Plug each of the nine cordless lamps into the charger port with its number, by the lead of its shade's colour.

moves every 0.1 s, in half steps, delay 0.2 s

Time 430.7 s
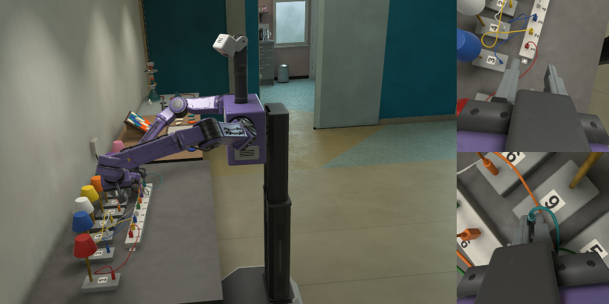C522 R357731688474581447410499543011e425637758 L393667575490577564598495521040e474613572

R501506502505500496530
R501504502
hold
hold
R500498500
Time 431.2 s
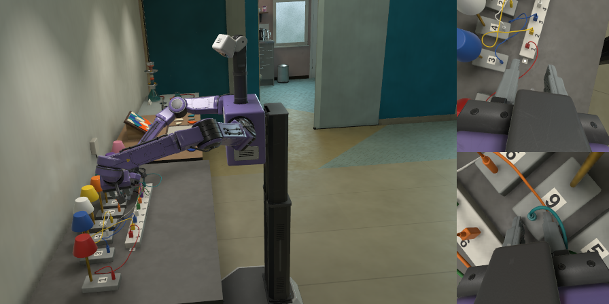C522 R358731688475582448410500543040e425636758 L392668575490577564598495521040e474613572

hold
hold
hold
hold
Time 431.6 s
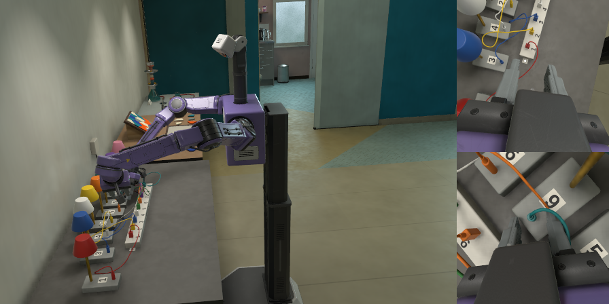C522 R357731688476583449410500543040e425636757 L392668574490577564598495521040e474613572

hold
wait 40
R501496502
R506482511
R511460526
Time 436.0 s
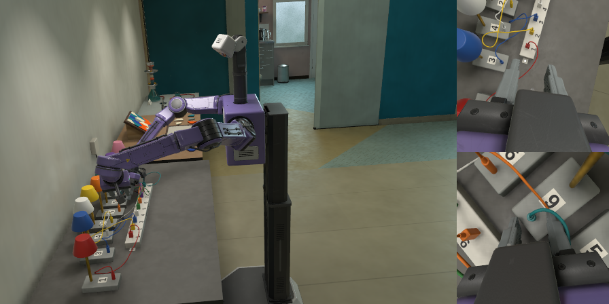C522 R357731688476582449410500543040e425636757 L392668574490577564598495521040e474613572

R520432544
R525410559
R528396569500498500500
R530390574
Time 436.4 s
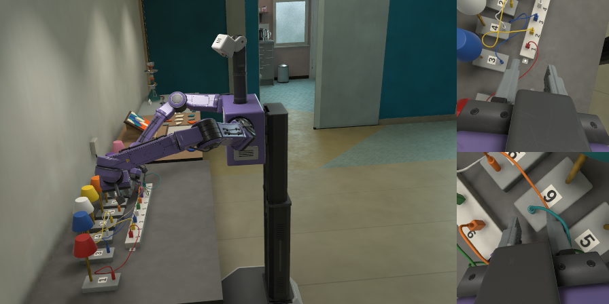C522 R359724692476583449410500543040e425630761 L392668574490576564598495521040e474613572

R531392578502498499500
R530394581502496499500
R529404589504494499500e553434581
R526412599506492498500e557450584
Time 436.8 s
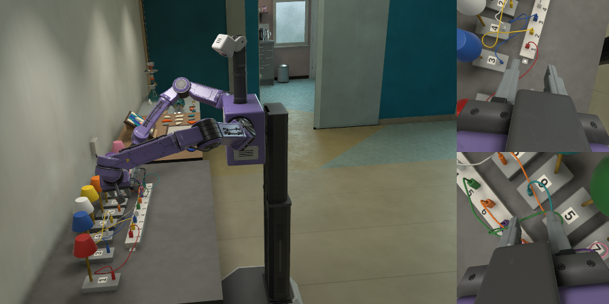C522 R364707705475582449409499542041e430614773 L392668575490577564598495521040e474613572

R523426610508490497500
R524436619508488497500
R524448623505486496500
R525454627502484495500
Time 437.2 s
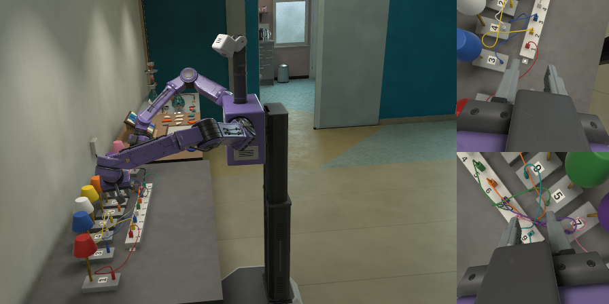C522 R368693721478584451408498538041e439604786 L392668575490576564598495521040e474613572

R526462629501484496500
R524466631501484496500
R524468631499486496500
R522470632496486495500
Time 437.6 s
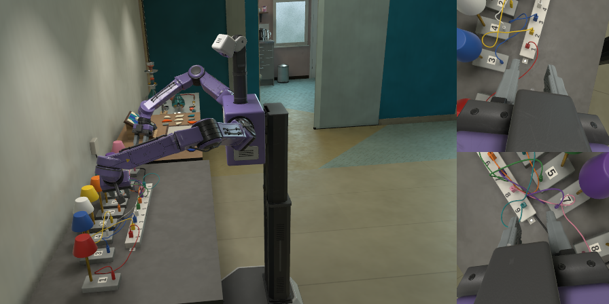C522 R372685741483585450405499531041e449603800 L392668574490576564598495521040e474613572

R522470630494486496500
R522470630494486496500
R519468629492486496500
R515466630492488496500
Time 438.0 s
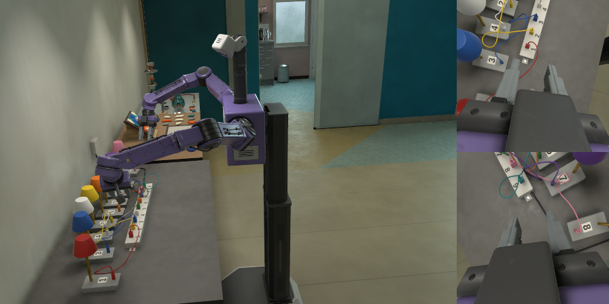C522 R376680762489584447403502523041e458607811 L392668575490577564598495521040e474613572

R514462631490488497500
R511460630489488498500
R509460624489488498500
R508464616487490500500
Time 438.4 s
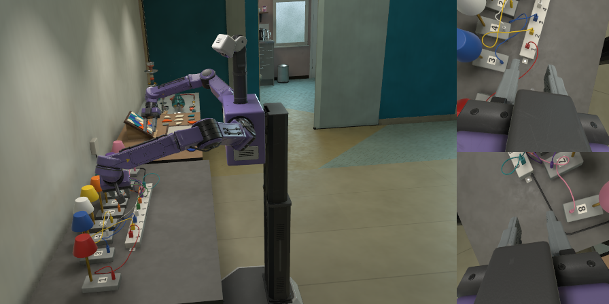C522 R378674784494582443401504516041e464612816 L392668575490577564598495521040e474613572

R506470591490494501500
R506480566492496503500
R504488537
hold
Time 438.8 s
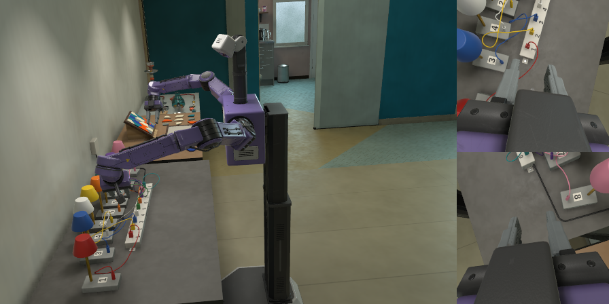C522 R380668802497577436401505511041e462615817 L392668575490577564598495521040e474613572

R499498504
hold
hold
hold
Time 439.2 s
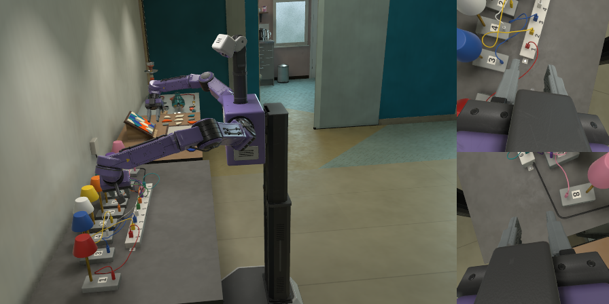C522 R380668805497577436401505510041e462616817 L392668575490577564598495521040e474613572

hold
hold
hold
hold
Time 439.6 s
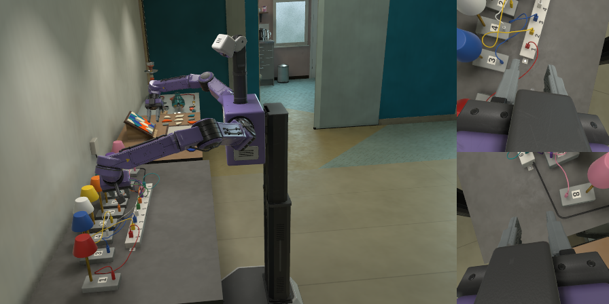C522 R380668805497577436401505510041e462616817 L392668575490577564598495521040e474613572

hold
hold
hold
hold
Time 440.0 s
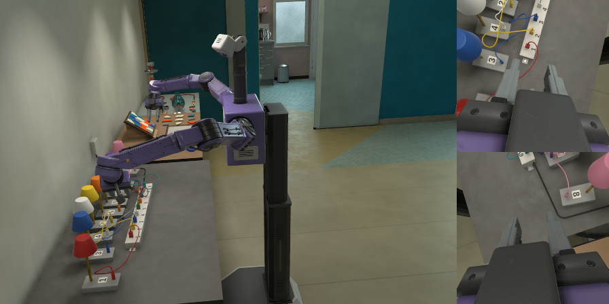C522 R380668804497577436401505510041e462616817 L392668575490577564598495521040e474613572

done
